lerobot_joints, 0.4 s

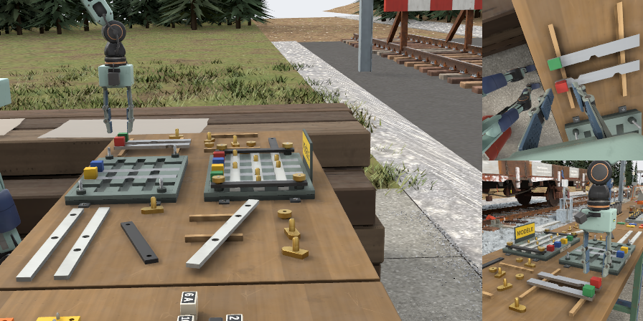R joints -13 35 5 115 -7 31 -72, 450 131 84, 0 -1 -100, 99 11 0, 48. Torso joints 439. Base. Camera 1030 -1770 439, -11 97 -24, 99 10 -2
{"j1.pos": -13.4, "j2.pos": 35.2, "j3.pos": 5.3, "j4.pos": 114.5, "j5.pos": -7.2, "j6.pos": 31.0, "j7.pos": -72.5, "grip.pos": 34, "t1.pos": 438.8, "forward.pos": 0.0, "left.pos": 0.0, "turn_left.pos": 0.0}

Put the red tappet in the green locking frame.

{"j1.pos": -13.8, "j2.pos": 39.0, "j3.pos": 4.8, "j4.pos": 114.5, "j5.pos": -7.9, "j6.pos": 27.1, "j7.pos": -71.8, "grip.pos": 34, "t1.pos": 438.9, "forward.pos": 0.0, "left.pos": 0.0, "turn_left.pos": 0.0}
